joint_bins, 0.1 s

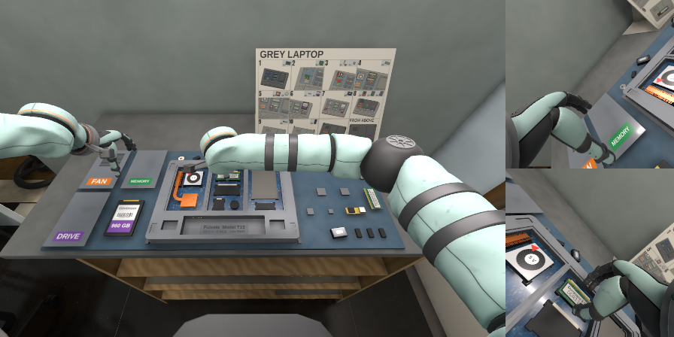R joints 83 19 -76 86 70 -99 117, 522 71 59, 0 0 -100, 100 1 0, 35, tips 13 15 105, 20 63 106, 6 63 105. L joints 95 89 -102 115 73 -49 76, 512 333 114, 0 0 -100, -100 2 0, 76, tips 13 5 105, 20 -84 105, 5 -84 105. Torso joints 245. Base. Head 0 43. Camera 140 2 526, 64 0 -77, 0 -100 0

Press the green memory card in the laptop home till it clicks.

127 128 124 131 112 128 135 113 128 128 128 128 128 128 128 128 128 128 128 128 128 128 128 128 241 128 128 128 128 128 128 128 128 128 128 128 128 128 128 128
